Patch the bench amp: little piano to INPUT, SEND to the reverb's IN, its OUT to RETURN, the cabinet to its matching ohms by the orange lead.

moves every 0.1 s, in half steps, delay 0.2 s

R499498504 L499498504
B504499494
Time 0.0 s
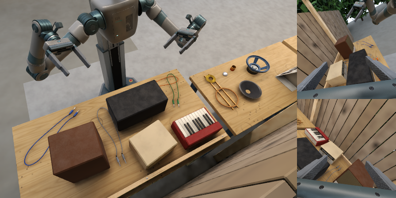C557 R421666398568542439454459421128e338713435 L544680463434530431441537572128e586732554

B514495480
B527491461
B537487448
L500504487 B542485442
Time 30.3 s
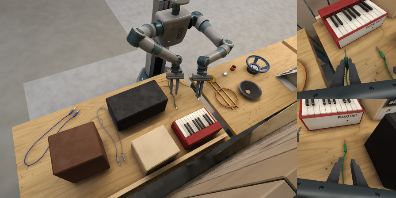C557 R565776446506583444401500490028e487678486 L611769439504583444400500493012e669725536

hold
hold
R505506484500492500500
R509514463500486500500
R513522445500480500500
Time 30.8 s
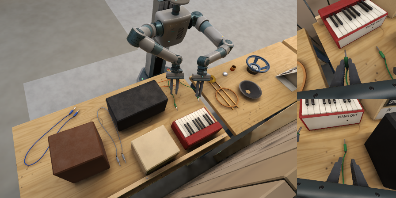C557 R565776446506583444401500490028e487678486 L611769439504583444400500493012e669725536

R516524437500476500500
R516528437498476501500
R517530444498478501500
R513534458498486501500
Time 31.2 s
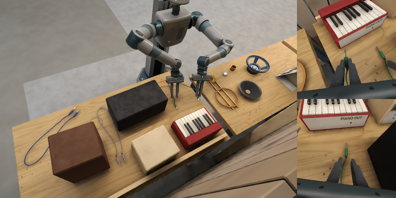C557 R568781437513583446403500478028e486683484 L611769439504583444400500493012e669725536

R507536472500492500500
R504528486
R503516497
R503506501
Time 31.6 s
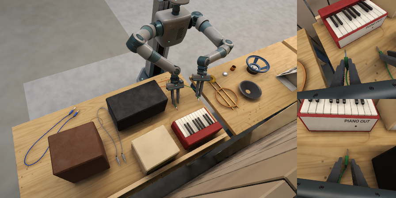C557 R570787429516583447405499470028e487688482 L611769439504583444400500493012e669725536

hold
hold
R501496502498498501471
hold
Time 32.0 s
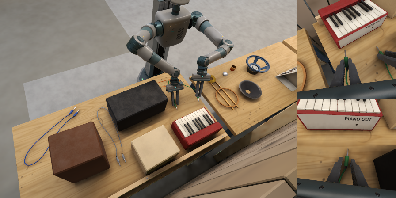C557 R570789429517583447405500469028e488688481 L611769439504583444400500493012e669725536

hold
hold
hold
R501484504
R501472504
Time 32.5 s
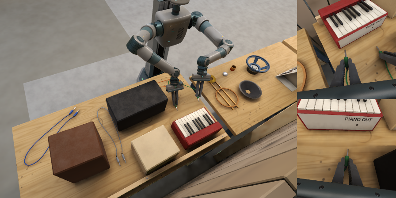C557 R570789429517583446405499469013e487688481 L611769439504583444400500493012e669725536

R501458504
R499456504
R501466502
hold
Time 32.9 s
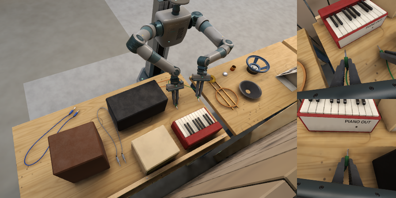C557 R570784429517583446405499469013e486685483 L611769439504583444400500493012e669725536

hold
hold
hold
R494476502 L520474508
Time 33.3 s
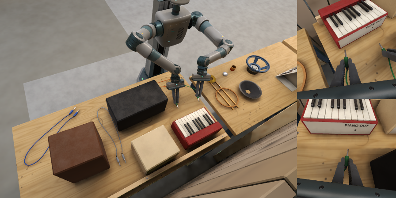C557 R570781429517583446405499469013e486684484 L611769439504583444400500493012e669725536

R490452501 L541450514498498501500
R484424503500498500500 L570428525499488504500
R482406510500494500500 L586426534499478509500
R488402527500484500500 L593438538499466511500
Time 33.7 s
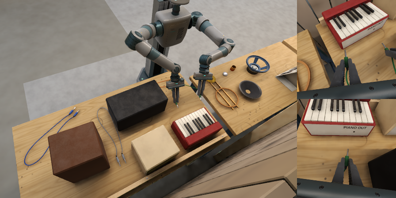C557 R568775428517583447405499468013e483681486 L617763441504583444400499491012e673722538

R496406544500474500500e445476538 L590456539498460513500
R504422556500466500500e443490532 L581476538496456514500
R506438561500462500500 L575486533494456515500
R509454564502462499500 L571494533494456515500
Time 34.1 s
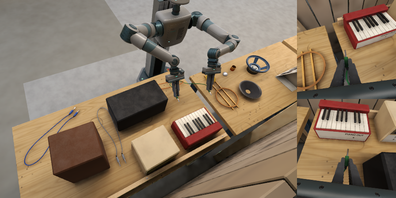C557 R567759434524583449410499456013e473676493 L632754447510582444405491469012e682718545

R509462564502462499500 L571496533494456515500
R510464566502462499500 L569498534493454515500
R509458564500460500500 L569498534492454513500
R510454566500460500500 L568498532489454512500
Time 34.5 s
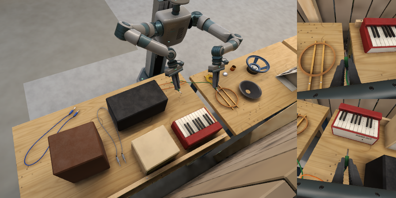C557 R568752445536583457423500436013e465676498 L644754452518582445418481445012e689720549

R509450564500460500500 L568496532489456510500
R511452562500462500500 L568496532488456508500
R509454558500466500500 L564496531488460508500
R508462548500472500500 L553496526489466506500
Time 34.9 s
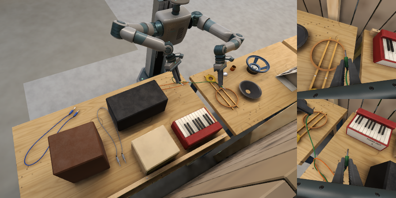C557 R570744456545583466440500420013e458678502 L656754458527579446438471427012e695722554

R507470538502478499500 L539498521493474504500
R504482524 L524498513496484501500
R502490512500494500500
R500496506500498500500
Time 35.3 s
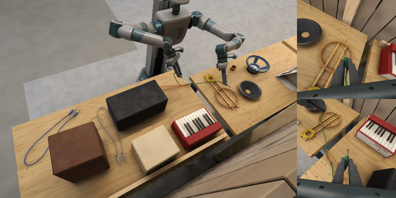C557 R571738463550583473452500412013e455678503 L664753461534578447452466419012e697723557

hold
hold
R501498502 B500500499
B500501493
B499503481
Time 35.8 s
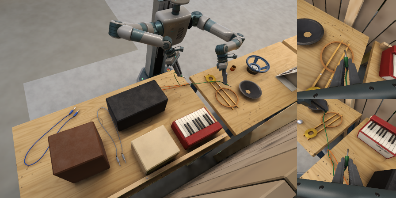C557 R571738463550583474453500412013e455679504 L664753461535577447453466419012e697723556

B498506466
B498508453
B498509443
B498510434
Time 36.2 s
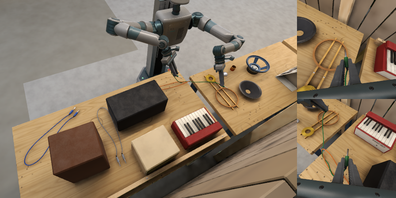C557 R558738464547583470445500416013e447679515 L651753454530578444446466423012e693723546

B497511428
B497512424
B497512424
B498512426
